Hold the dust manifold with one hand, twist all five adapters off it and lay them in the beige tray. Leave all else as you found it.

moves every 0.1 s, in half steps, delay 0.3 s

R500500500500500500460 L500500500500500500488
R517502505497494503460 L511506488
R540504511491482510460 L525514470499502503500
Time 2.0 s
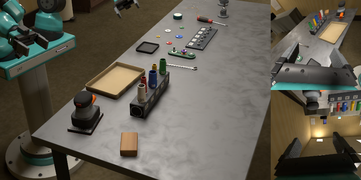C533 R402654560580530448550514585094 L487661679526532409412546491094

R566508519483470517460 L542524451500506506500
R583510524476462521467 L554532436501508508500
R594512526473458525500 L561538426500510511500
R597512527469454526500 L565542420500512511500
R597514527466454525500 L564544418500514513500
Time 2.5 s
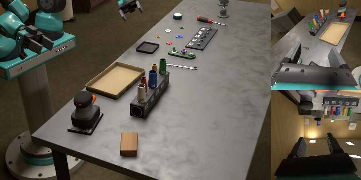C533 R413655564585532458535526590059 L494665672522532408410544494082

R597516527464454523500 L564544416499516515500
R592516525463454522500 L562544417499516515500
R589516524461454520500 L559546415500518517500
R585518523461456520500 L555546417500520517500
R585518523458456519500 L557550414500520519500
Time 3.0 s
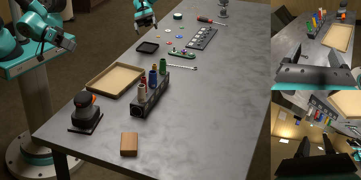C533 R439659571588543482488557581040 L511676650505533406406532506082

R581518520458458519500 L552550414499520522500
R578520517459460517500 L548550413499522522500
R576520516459460517500 L538550416499522522500
R571520515457458517500 L528548422498520520500
R571520515455458516500 L516540437500518517500
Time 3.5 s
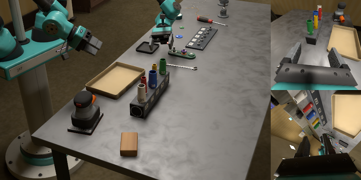C533 R462664577583556498450576542040 L526689626481531407404515525082

R566522513455462516500 L503528454500512513500
R566524513455462516500 L496518472498506507500
R563522512455462516500 L499508490499502503500
R560522508455462516500
R560524508455462516500
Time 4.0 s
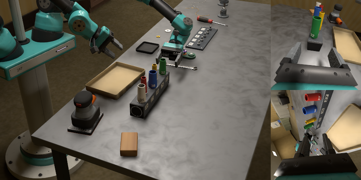C533 R481670582573568502432572486040 L531699609461527412409500540082

R559524505455464516500 L500500500
R554522502455466516500
R546520503461470516500
R537516502469476513500
R523510500477484508500
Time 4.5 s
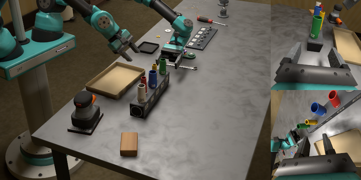C533 R497677584562578494437545437040 L531700608461526412409500541082

R511504500
hold
R500500500
hold
R502500499500500500500 L494508489
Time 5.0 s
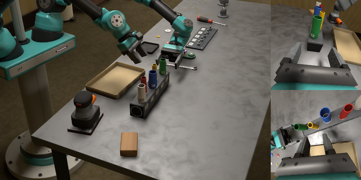C533 R504680585557581486446525420040 L531700608461526412409500541082

R504502501496498501500 L486518471
R507504502494496502500 L480524456
R507504502494496502500 L478524449
R509504501495496504500 L475522447
R508504499493496505500 L476518449
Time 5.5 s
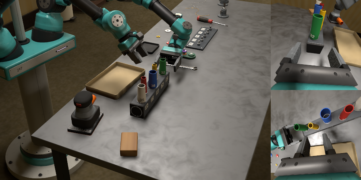C533 R504680585557581485446523419040 L529702604461526412409500541082

R509504501492494503500 L480516456
R508504499492494503500 L483510464
R511506500491494503500 L489508476
R509506501491494503500 L495504485500500500460
R509506501491494503500 L497502492500500500460
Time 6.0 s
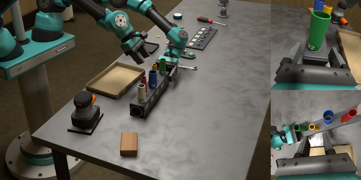C533 R507681585555582483449517415040 L523707591461526412409500541082

R508504499491494503500 L497500497500500500460
R508504499493494505500 L500500500500500500460
R506504498493494505500 L500500500500500500460
R504504499492496503500 L500500500500500500490
R504504499494496502500 L500500500500500500490
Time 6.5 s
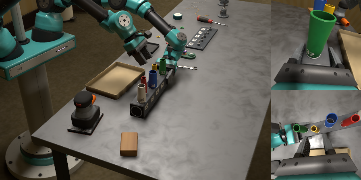C533 R509683585554582479454508412040 L521708588460526412409500541060

R504504501494496502500 L500506500502500499490
R504502501494496502500 L500514500504500499500
L499516498506500498500
hold
hold
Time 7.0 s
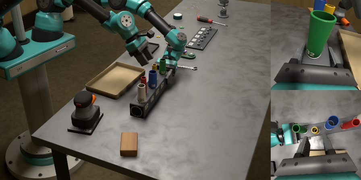C533 R510684585552582476458501409040 L522708588460526412409500541060

R511522494
R521542488
R525552487
R523548488
R520540491
R516530492
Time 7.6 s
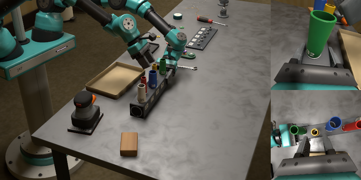C533 R513688584552582476458500409040 L522708588461527412409500541060

R511520494
R506512498500500500460
R504504499
hold
hold
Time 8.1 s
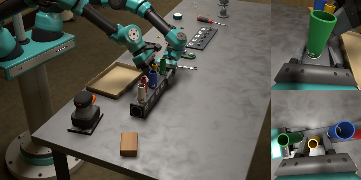C533 R517698581552582476458500409040 L522708588461527412409500541060

hold
hold
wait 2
R500494500500528500500
R499490498500554500500
R500486500498566501500
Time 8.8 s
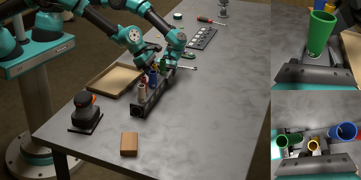C533 R518698581552582476458500409023 L522708588461527412409500541060

R500486500497564499500 L500516500504500499500
R501484502499518498500
R503484501499464498500
R501482502499438498500 L497516499
R501482502499436498500
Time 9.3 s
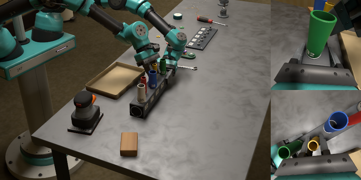C533 R518698581537582456424499435023 L522708588460527412409500541060

R500484500500478500500
R500488500500530500500
R500486500498562501500 L498516501
R500486500498570501500
R501484502498548501500
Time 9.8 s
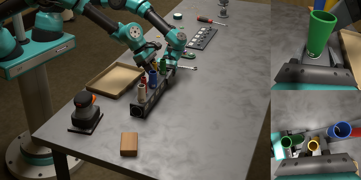C533 R518695581550582472451500413023 L522708588461528412409500541060

R501484502500520500500
R500490500
R500498500
hold
hold
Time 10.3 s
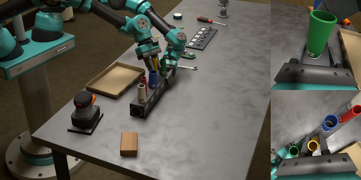C533 R518691581533582453418500442023 L522708588461528412409500541060

hold
R478498523516514497500
R457496547532530493500
R444496562545542488500
R435506569555550487500
R435510574559554486500
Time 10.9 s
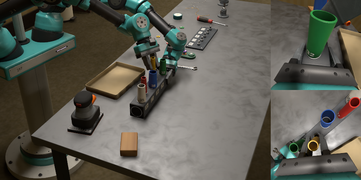C533 R515690585532585457414506449023 L522708588461528412409500541060

R439514573560554485500
R441516567562554484500
R444520564563556486500
R451522560561556487500
R457524553559554486500
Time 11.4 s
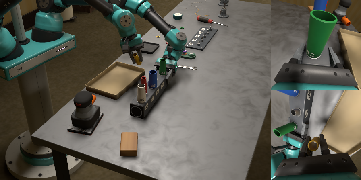C533 R498692603531594490405532503023 L522708588461528412409500541060

R465524544550546486500
R472522535543540489500
R478520529539534490500
R483520523535530492500
R485522518532526493500
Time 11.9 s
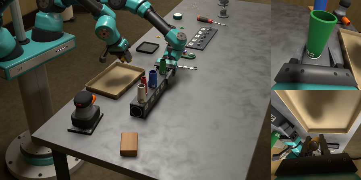C533 R486698617546586520425526560023 L522708588461528413409500541060

R488526515530524494500
R490528514527524493500
R493530511523522494500
R496530508520516495500
R497532503511508496500
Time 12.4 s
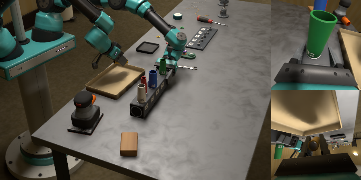C533 R482704623559575530446509583023 L522708588461528413409500541060

R498534501506504498500
R500524500
R500514500502500499510
hold
hold
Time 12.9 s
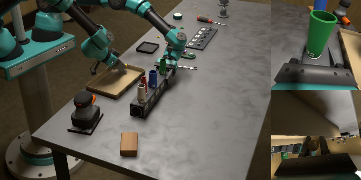C533 R481713625564570532455500589023 L522708588461528413409500541060

hold
hold
hold
R503476497493494498500
R507452495486484496500
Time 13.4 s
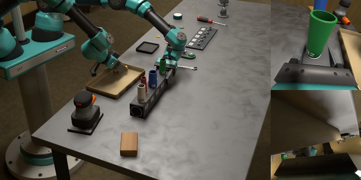C533 R481713625564569533455500589033 L522708588461528413409500541060

R512442492473466490500
R516442486459450485500
R521448482452442483500
R524454479449438482513
R528462477449438482500
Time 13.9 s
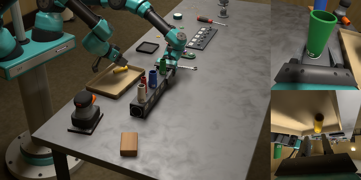C533 R482704623562571534440516578033 L522708588461528413409500541060

R529466475449438482500
R531470474449438482500
R532472472448438480500
R535474468449438482500
R537478468449438482500
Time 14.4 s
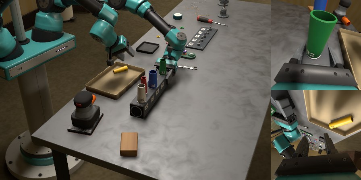C533 R489693618556576533417550525046 L522708588461528413409500541060

R539480467449438482500
R540482464448438480500
R544484463451440481500
R547488460449438482500
R550490450448438480500
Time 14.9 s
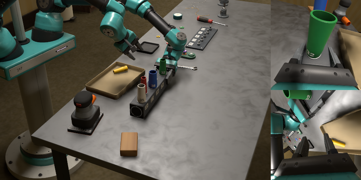C533 R499685609552581526439557445046 L522708588461528413409500541060

R553490441451440481500
R554494443452442483500
R550500455456446484500
R544516476465456485500
R536534494475470490500
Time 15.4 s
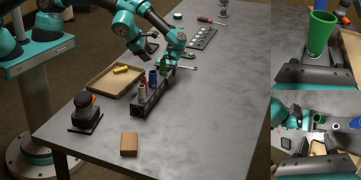C533 R513682596554583518493525403046 L522708588461528413409500541060

R533548503485484495500
R529554505
R525554506
R524546507500500500500
R517528505
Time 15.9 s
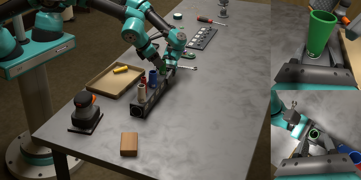C533 R524690592556581514524500403046 L522708588461528413409500541060

R509514501500500500460
R502504499499500498460
R500504500500500500460
R500500500500500500466
hold
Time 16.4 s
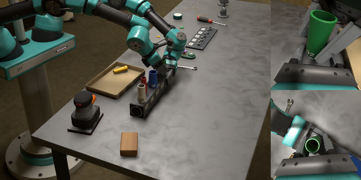C533 R528698593556581514524500403042 L522708588461528413409500541060

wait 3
R501496496500522500500
R501492496500540500500
R501490497498544501500
R501486497497542499500
R501486497499540498500
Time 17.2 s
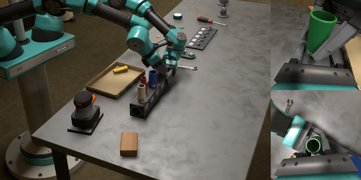C533 R528698593557581511519500402030 L522708588461528413409500541060

R499484498501538497500
R500484500499538498500
R500484500499536498500
R500484500499512498500
R500484500501480497500
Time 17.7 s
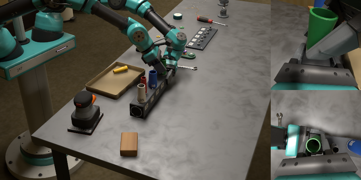C533 R528697593557582490482500402030 L522708588461528413409500541060

R500488500501464497500
R500492500500464500500
R500494500498464501500
R500498500501462502500
R500496500501458502500
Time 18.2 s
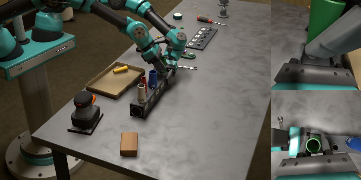C533 R528695593558581490482500402030 L522708588461528413409500541060

R500490500500454500500
R501488502502470499500
R501486502502488499500
R501490502
hold
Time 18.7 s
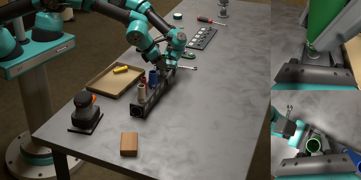C533 R528692593558581510519499402030 L522708588461528413409500541060

hold
hold
hold
R486498509513516506500
R472496518527534512500
R462494524539548514500
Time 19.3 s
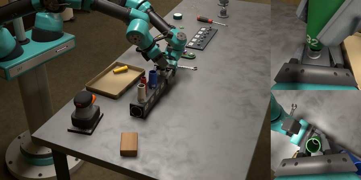C533 R528690593557581514524500403030 L522708588461528413409500541060

R458498525546556518500
R457502528549560519500
R457506528551562518500
R459506527552562520500
R462508524552562520500
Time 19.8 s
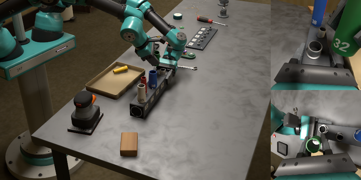C533 R519689598554582519484531406030 L522708588461528413409500541060

R464512523553564519500
R466512523551562518500
R467514522551562518500
R467516522552562520500
R471518519552564520500
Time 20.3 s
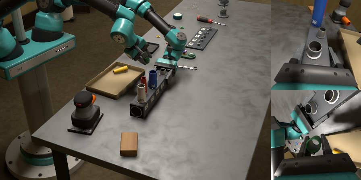C533 R508692605553581527432559456030 L522708588461528413409500541060

R472518518551562518500
R474522518551562518500
R476524515551562518500
R477530514553564519500
R479534514551562518500
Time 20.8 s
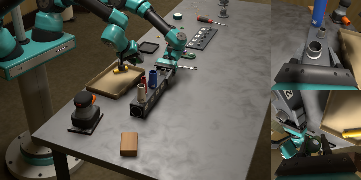C533 R500696611557576533418548530030 L522708588461528413409500541060

R485540512546556516500
R487544507539548514500
R492544503525530510500
R497538503510512505500
R498528501
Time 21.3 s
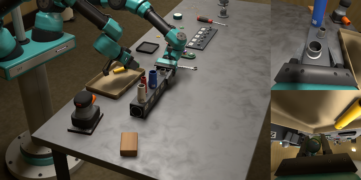C533 R495706614563570533447509584030 L522708588461529413409500541060

R500516500500500500510
R500506500
hold
hold
hold
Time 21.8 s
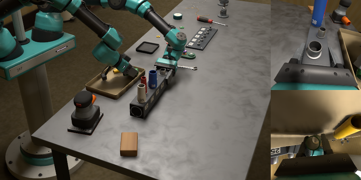C533 R494713615564570532455500589033 L522708588461529413409500541060

hold
R501474496495492498500
R501448491486482496500
R502436480470462494500
R501440472458444489500
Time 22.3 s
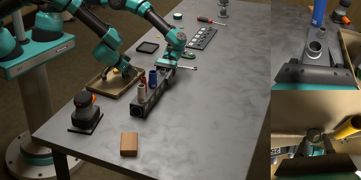C533 R494713615564570532454500589040 L522709588461529413409500541060

R502446463450436486500
R502452457446434485500
R502460453447434487500
R505464447447432487500
R504470446447432487500
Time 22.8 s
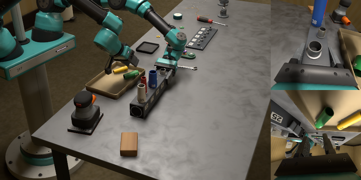C533 R494697608556576534423533555040 L522709588461529413409500541060

R505472441447434487500
R506476439449434486500
R506478434447434487500
R505482430447434487500
R506484426447432487500
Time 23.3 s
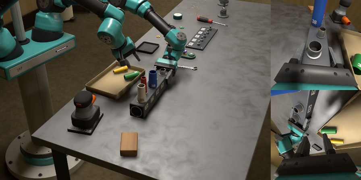C533 R495688595548584527416552486040 L522709588461529413409500541060

R509486416449434486500
R509488410449434486500
R508492404451438488500
R510498407456446488500
R511512435462454490500
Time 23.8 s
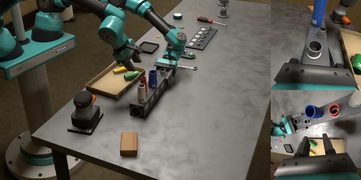C533 R497683575546588513454536419040 L522709588461529413409500541060

R514530467470462494500
R519546489482478496500
R522558496
R523556500
R522552501
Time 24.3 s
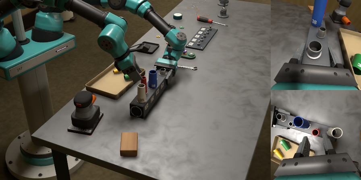C533 R500686555551586503504501400040 L522709588461529413409500541060

R515534501
R507516502500500500460
R504504501
hold
R500500500
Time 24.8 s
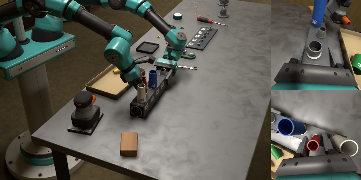C533 R505698555551586502505500400040 L522709588461529413409500541060

hold
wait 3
R500496500500520500500 L498516501502500499500
R500494500500538500500 L498516501506500498500
R500492500499542498500
R500490500499542498500
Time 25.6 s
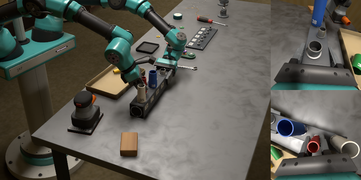C533 R506698555551586502505500400025 L522709588461529413409500541060

R502490499499540498500
R502490499499540498500
R502490499499544498500
R502490499499548498500
R502490499499554498500
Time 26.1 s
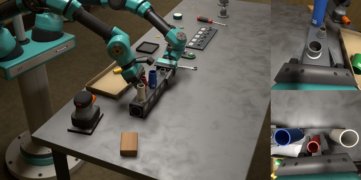C533 R505698555548586484469499405025 L522709588460529413409500542060

R501490502499552498500
R501492502501512497500
R500494500502466499500
R500494500500448500500
R500492500500450500500
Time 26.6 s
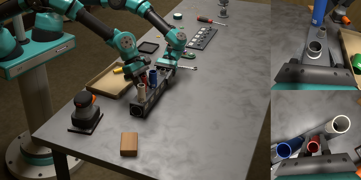C533 R505697555537586464432499427025 L522709588460529413409500541060

R500494500500456500500
R500496500500460500500
R500496500500460500500
R500496500500460500500
R500496500500458500500
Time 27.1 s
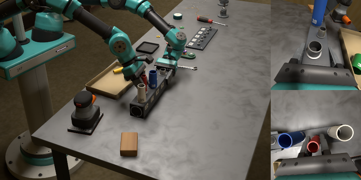C533 R506696555548586481463500407025 L522709588461530413409500541060

R500496500500462500500 L498516501504500499500
R500496500500492500500
R497496499500524500500
R498496501500540500500
R500498500500542500500
